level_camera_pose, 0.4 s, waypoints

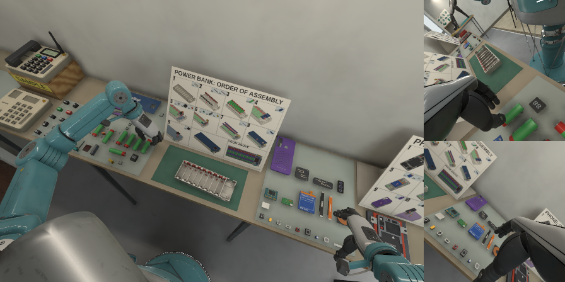R 382 613 76, 0 100 0, 33 0 94, 96, tips 15 -12 123, 21 106 124, 4 106 125. L -213 700 420, -20 98 7, -92 -21 34, 22, tips 15 -29 124, 21 -65 125, 4 -65 125. Base. Camera 1620, 4 86 52, 100 -5 0
R595653269500600500533500594096t500500500i500500500m500500500 L447675355480598507408479534022t500500500i500500500m500500500 B500500500

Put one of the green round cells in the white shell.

L444679354481598507408479534022
